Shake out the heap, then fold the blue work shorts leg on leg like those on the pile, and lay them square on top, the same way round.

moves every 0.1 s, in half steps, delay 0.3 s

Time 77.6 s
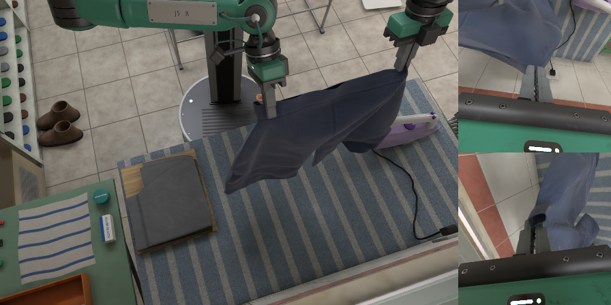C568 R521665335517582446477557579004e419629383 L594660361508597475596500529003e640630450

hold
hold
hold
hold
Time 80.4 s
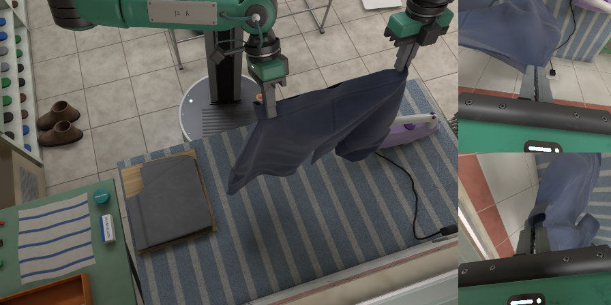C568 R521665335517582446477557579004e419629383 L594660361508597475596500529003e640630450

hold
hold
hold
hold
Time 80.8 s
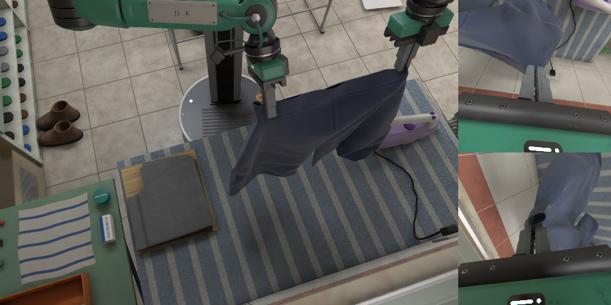C568 R521665335517582446477557579004e419629383 L594660361508597475596500529003e640630450

hold
hold
hold
hold
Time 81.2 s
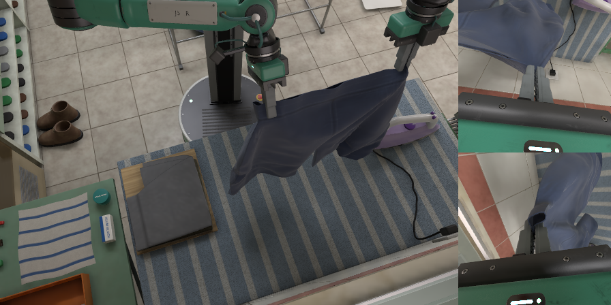C568 R521665335517582446477557579004e419629383 L594660361508597475596500529003e640630450

hold
hold
hold
hold
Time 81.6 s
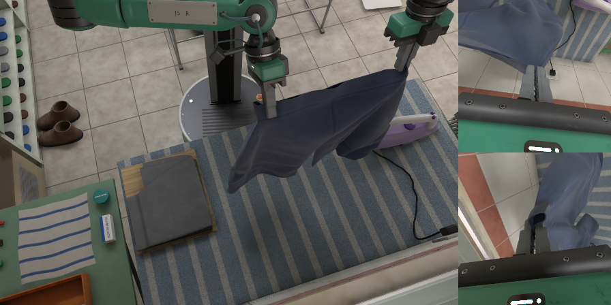C568 R521665335517582446477557579004e419629383 L594660361508597475596500529003e640630450

hold
hold
hold
hold
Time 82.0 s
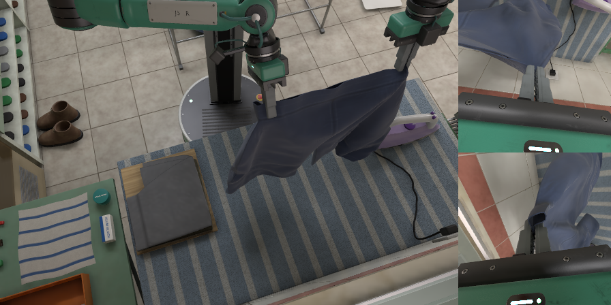C568 R521665335517582446477557579004e419629383 L594660361508597475596500529003e640630450

hold
hold
hold
hold
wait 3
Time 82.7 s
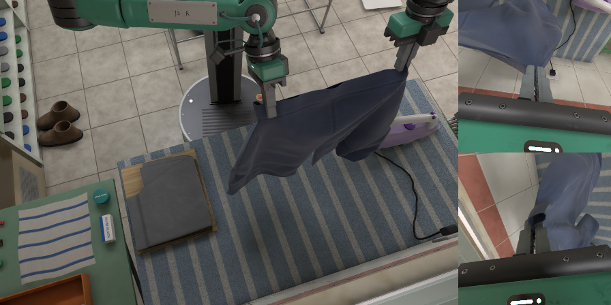C568 R521665335517582446477557579004e419629383 L594660361508597475596500529003e640630450

hold
hold
hold
R494454502 L502454504
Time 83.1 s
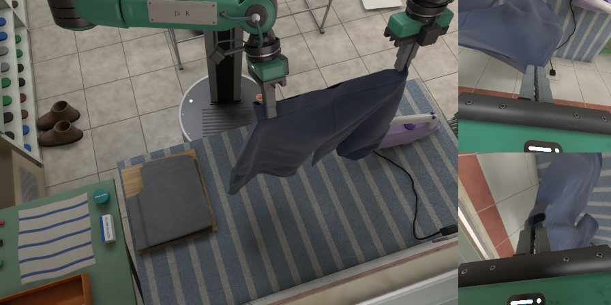C568 R521665335517582446477557579004e419629383 L594660361508597475596500529003e640630450

R490408501 L504408508
R487380511e511454525 L497380516e472456495
R487382521e515452529 L491382524e472458495
R491422518 L493424518
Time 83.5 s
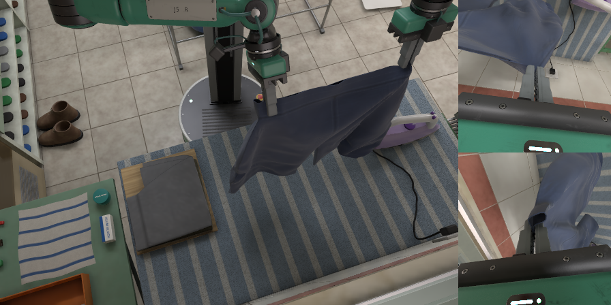C568 R520656335517582446477557579004e420625384 L595651361507597475596500529003e638626451

R498494502 L498494502
R508626468e498556466 L510624468
R515724447e497598444 L517720445
R512672459e500576460 L512670459
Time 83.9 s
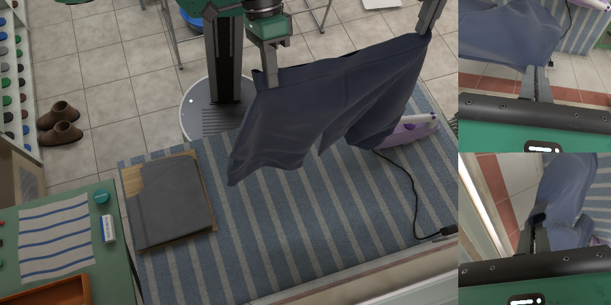C568 R519644337517582445477558578004e421619388 L594639364508596474596500529003e634620451

R500542492 L500544492
R484368539496500500500 L484374539
R474266569e509404551 L474268569e457418510
R479316557e514426543 L477316559
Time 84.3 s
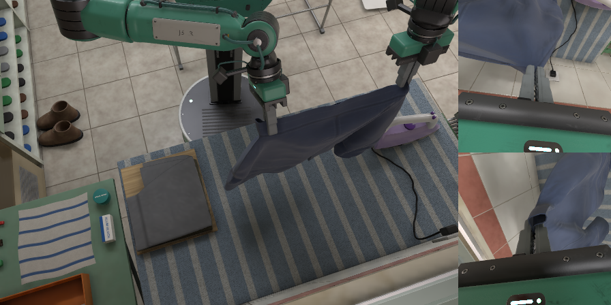C568 R522670329517583446477556579004e420632381 L598664356507597476596500530003e640632449

R493460516e512488507 L493458516
R512630457e504560464 L514630455
R522732427e499600442 L524734425
R517682451e498578458 L517682451
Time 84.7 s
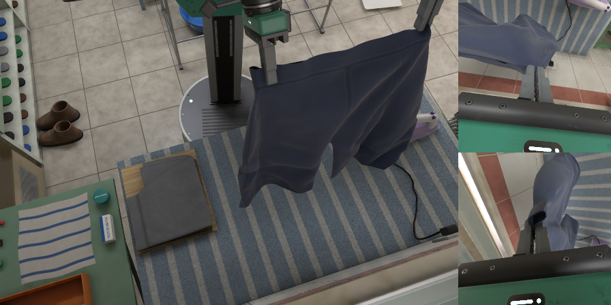C568 R518642339517581444477559578004e421619389 L594637366508596474596500529003e634620451

R502540498e499518490 L500540496
R481364549e499446528 L481368549
R470264573e507406552 L472266575
R479320555e514432539 L477322557
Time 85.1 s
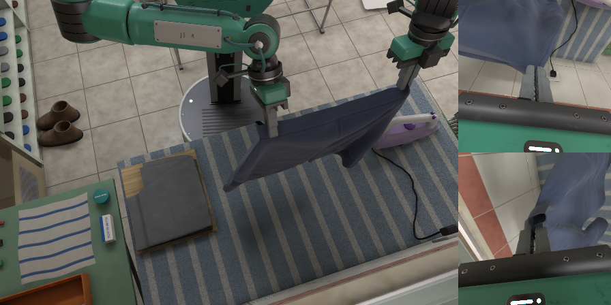C568 R522673327516582446476557579004e421632381 L598667354507597476596500530003e640632448

R495464510502500500500e514492505 L493464510
R515634451e504558464 L517632449
R524734427e499602442 L526732423
R516678453e498576460 L514676453
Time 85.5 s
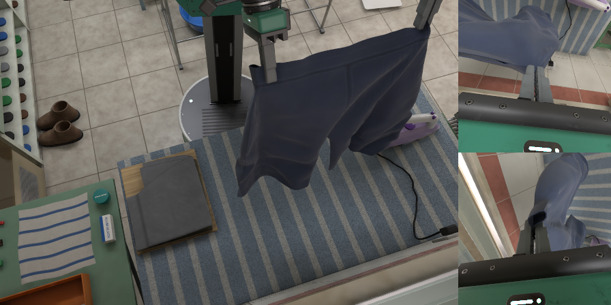C568 R518639341517581444477558578004e421619389 L593634368508596474596500529003e634620451

R500558496
R486470533 L486474533
R482448543 L484450543
R489458525 L489460525
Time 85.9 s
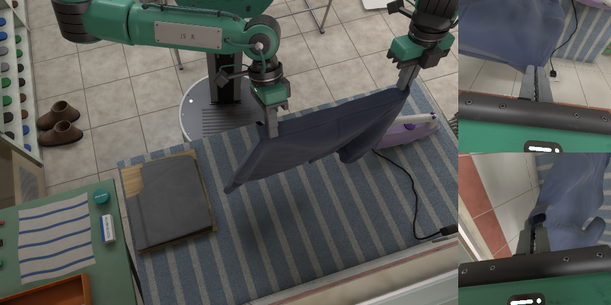C568 R522673329517582446477557579004e421632381 L598668355507597476596500530003e640632448

R496478504 L498478504
R500494494 L502494494
hold
hold
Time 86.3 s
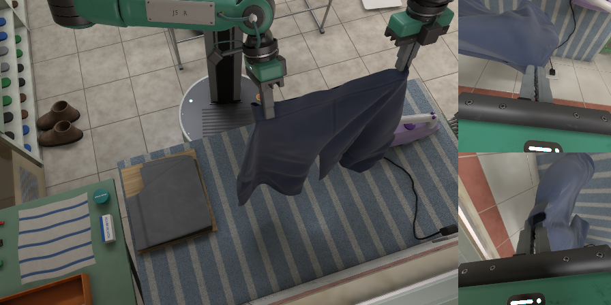C568 R520665335517582445477558578004e419629383 L595660362508596475596500529003e640630450

hold
hold
L496496504
L496498498
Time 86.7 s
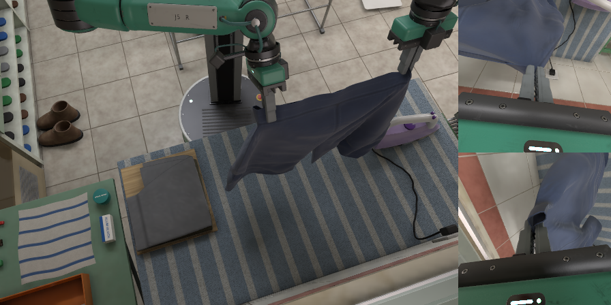C568 R520665334517582445477557579004e419629383 L596660361508597475596500529003e640630451

hold
L496498502
hold
hold
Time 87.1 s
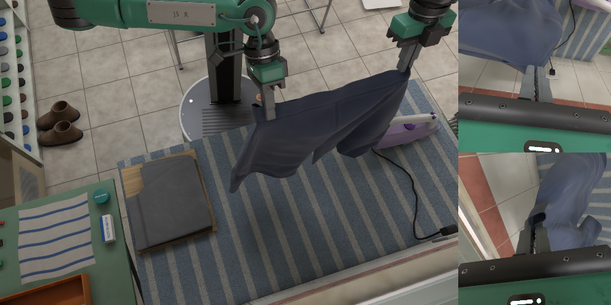C568 R520665334517582445477557579004e419629383 L596660360508597475596500529003e639630450

hold
hold
hold
hold
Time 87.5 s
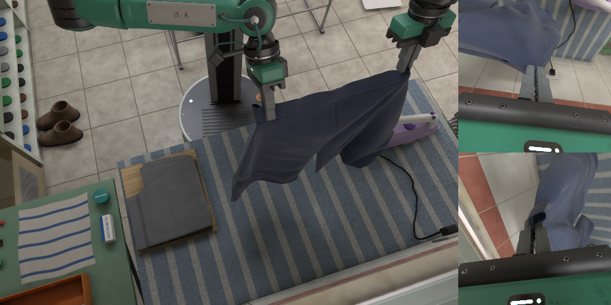C568 R520665334517582445477557579004e419629383 L595660361508597475596500529003e639630450

hold
L496496504
hold
hold
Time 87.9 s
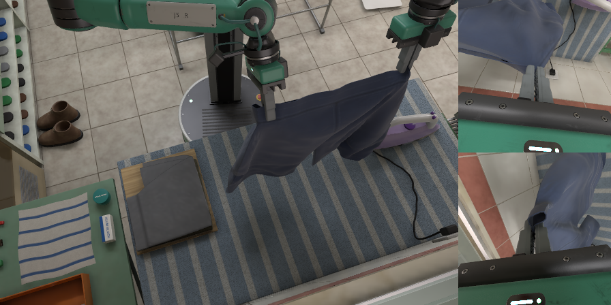C568 R520665334517582445477557579004e419629383 L595660360508597475596500529003e639630450

hold
hold
hold
hold
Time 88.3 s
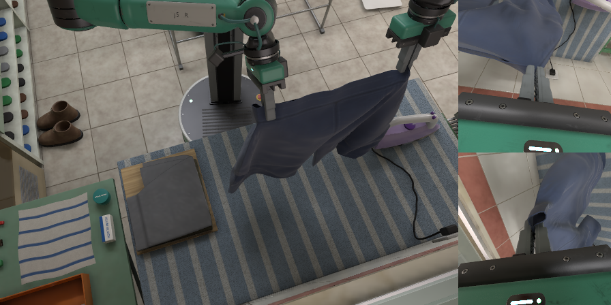C568 R520665334517582445477557579004e419629383 L595660361508597475596500529003e639630450

hold
hold
hold
hold
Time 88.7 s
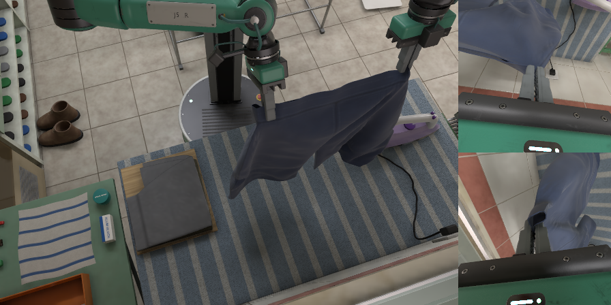C568 R520665334517582445477557579004e419629383 L595660361508597475596500529003e639630450

hold
hold
hold
hold
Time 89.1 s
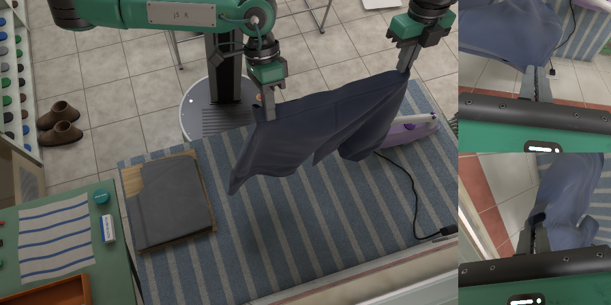C568 R520665334517582445477557579004e419629383 L595660361508597475596500529003e639630450

hold
hold
hold
hold
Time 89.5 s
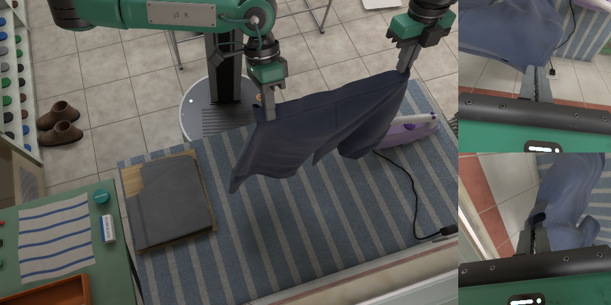C568 R520665334517582445477557579004e419629383 L595660361508597475596500529003e639630450

hold
hold
hold
hold
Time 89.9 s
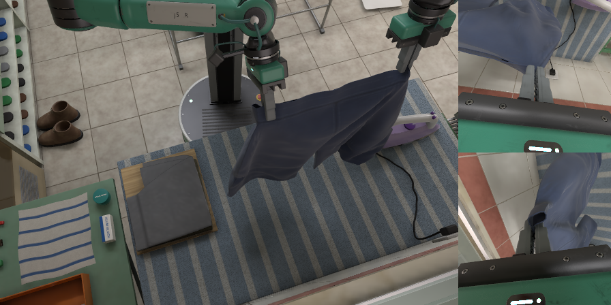C568 R520665334517582445477557579004e419629383 L595660361508597475596500529003e639630450

hold
hold
hold
hold
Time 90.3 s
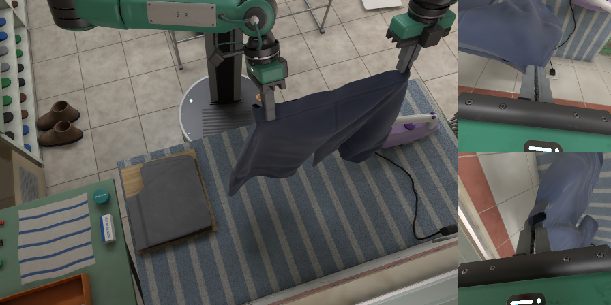C568 R520665334517582445477557579004e419629383 L595660361508597475596500529003e639630450

hold
hold
hold
hold
